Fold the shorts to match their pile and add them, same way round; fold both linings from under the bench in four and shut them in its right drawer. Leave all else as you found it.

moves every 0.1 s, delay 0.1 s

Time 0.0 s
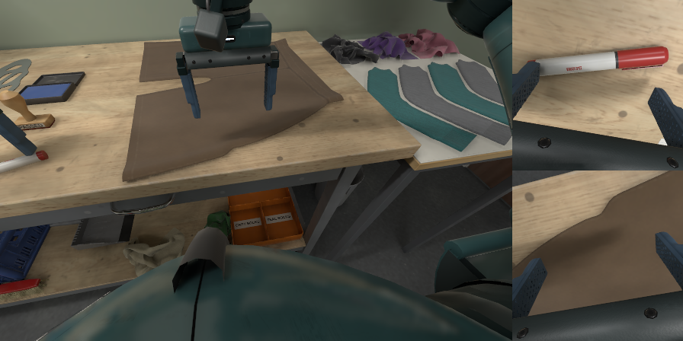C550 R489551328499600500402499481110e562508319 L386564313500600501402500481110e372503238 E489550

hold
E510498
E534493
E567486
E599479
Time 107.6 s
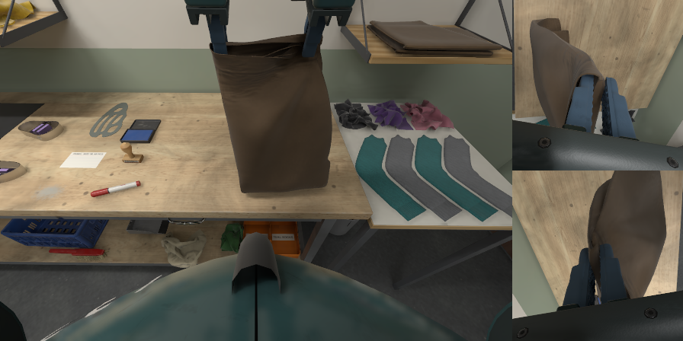C548 R521531350499592540501540408007e584492292 L483531350500592540499460592011e417497298 E500549

R500493511 L499493511
R501497504502500500500
L500500500
hold
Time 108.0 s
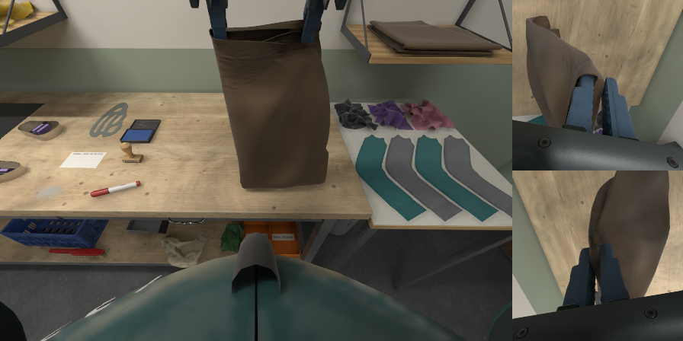C548 R521529354499591542501542409007e584492293 L483529354500591542499458591011e418497299 E500549

hold
hold
hold
L499501500
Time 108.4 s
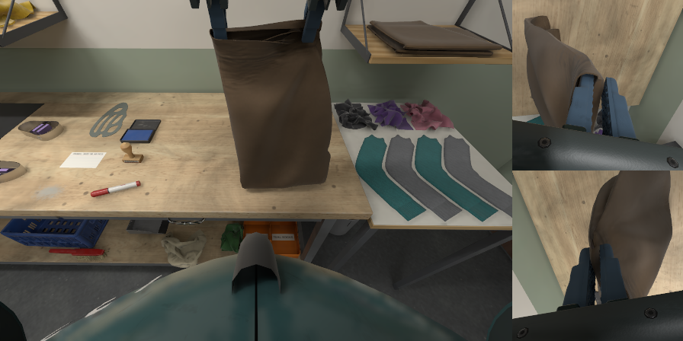C548 R521529354499591542501542409007e584492293 L483529354500591542499458591011e418497299 E500549

hold
hold
hold
hold
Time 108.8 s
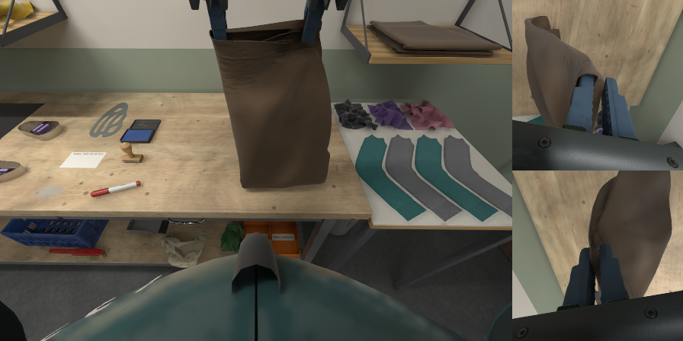C548 R521529354499591542501542409007e584492293 L483529354500591542499458591011e418497299 E500549

hold
hold
hold
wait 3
R499490506502500500500 L500490506503500501500
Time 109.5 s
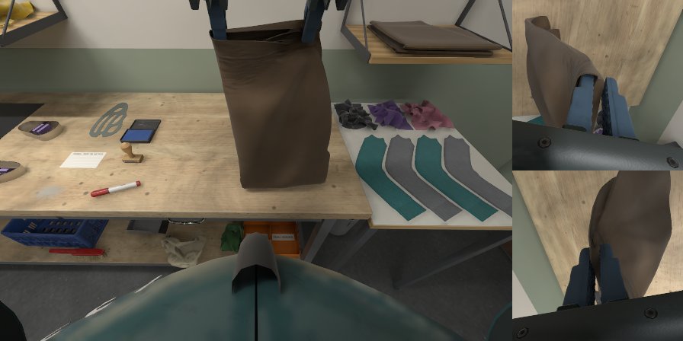C548 R521529354499591542501542409007e584492293 L483529354500591542499458591011e418497299 E500549

R499481512505500501500 L500480512505500501500e508490496
R499477514506500501500 L499475514506500501500
R500477514506500501500 L499475514507500502500
R499477514506500501500 L499476515507500502500
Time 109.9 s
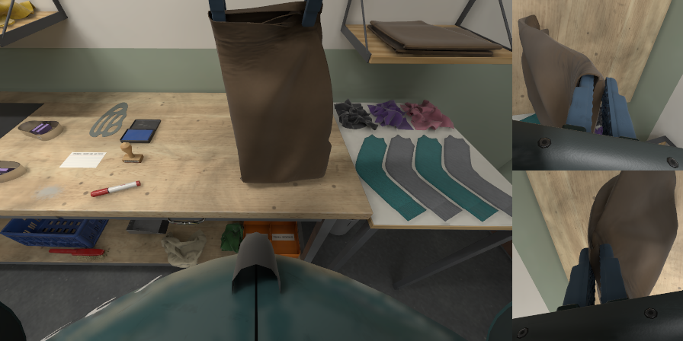C548 R521521359498588548501548412007e581490293 L482521359499588548500452588011e422493297 E500549

R499477514506500501500 L500476514506500501500
R499477514507500502500 L500476514506500501500
R499478515507500502500 L500478515506500501500
R500486521508501501500e493497500 L499486521508500501500
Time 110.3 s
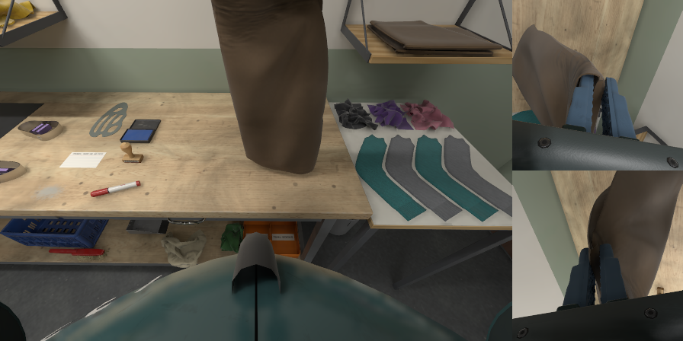C548 R520511365496583555499555417007e578489292 L482511365497583555501445583011e426491297 E500549

R499494529510501500500e493500503 L499494528510501501500
R499499532510500500500e494504506 L499499532510501500500
R499500531510500500500 L499499532510501500500
R499498531511500501500 L500498531510500500500
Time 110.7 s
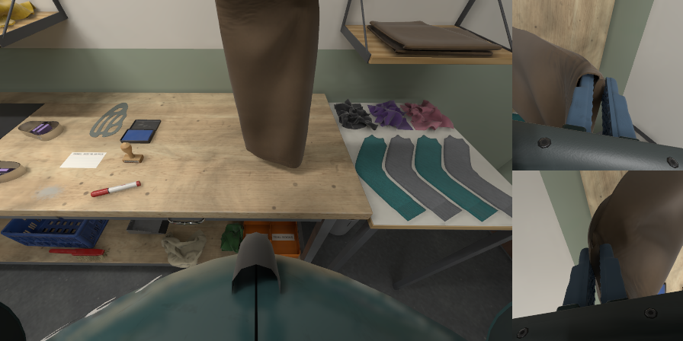C548 R520509378496575566498566425007e575490294 L482508377497575566502434575011e429493299 E500549

R499498530511500501500 L500497530511500501500
R499498530511501500500 L500498531511501501500e507505504
R499498531510501500500 L499498531510501500500e507505504
R499498531510500501500 L499497531510501500500e508507505
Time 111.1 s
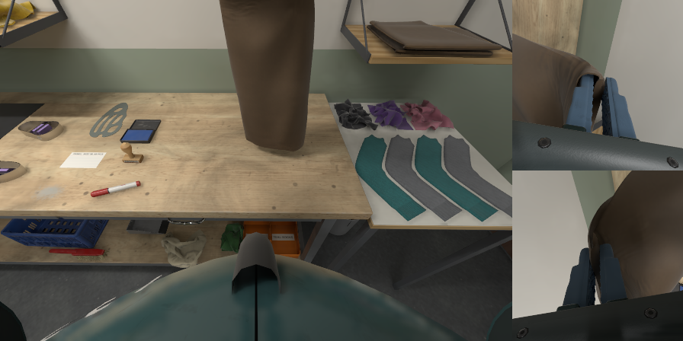C548 R520509391497564576497576435007e571493298 L482507391496564577503423564011e432495301 E500549

R499498530511500501500 L500498530510500500500
R499498530511500500500 L501498530511500500500
R499497530511500500500 L500497530511501500500
R499497530511500501500 L499498530510501501500
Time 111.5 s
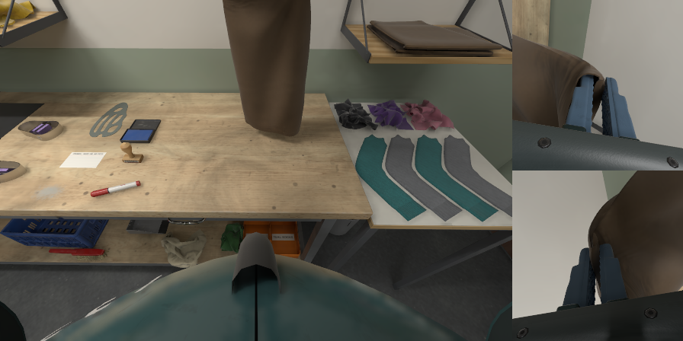C548 R519508405497553585497585447007e566498302 L482506404497552585504415552011e437500304 E500549

R499498527510500501500 L499498528509500501500
R500498517506500500500 L501498517506500500500
R500498505 L500499505
hold
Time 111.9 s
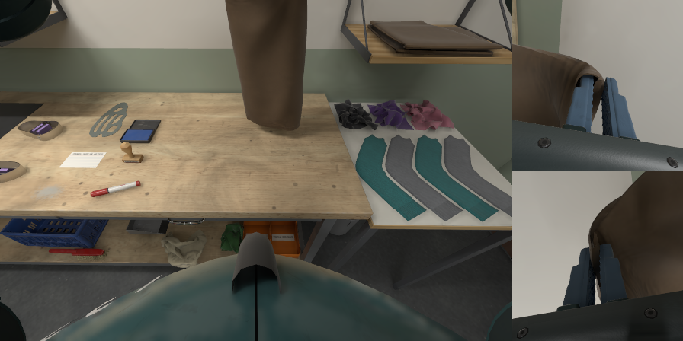C548 R519508414497544590496590456007e562501304 L481506414497543590504410543011e442503305 E500549

L499499498501500500500
hold
hold
hold
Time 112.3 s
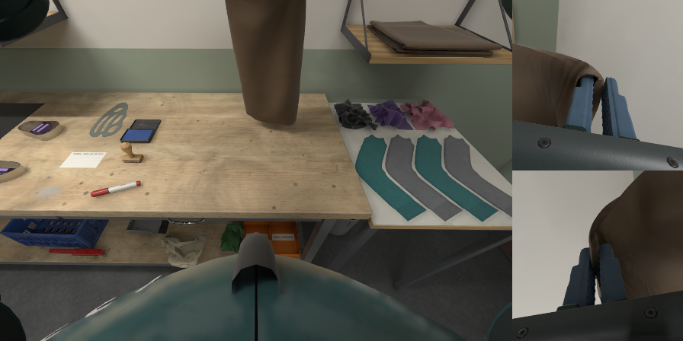C548 R519507414497543590496590457007e562501304 L481506414497542591504409542011e441503306 E500549

R500499500501500500500
L501499500
L501499500
hold
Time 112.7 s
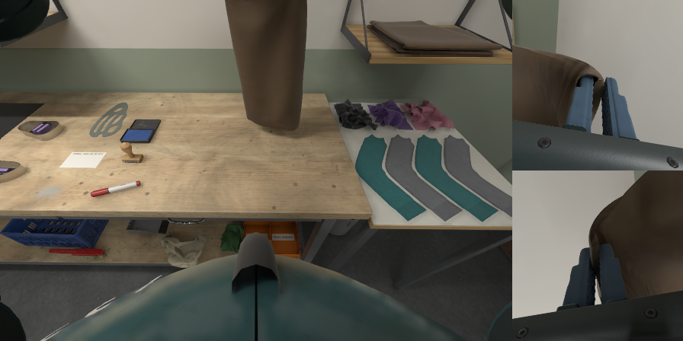C548 R519507414497543590496590457007e562501304 L481505414497542591504409542011e441503306 E500549

hold
hold
B501500500
B507500500
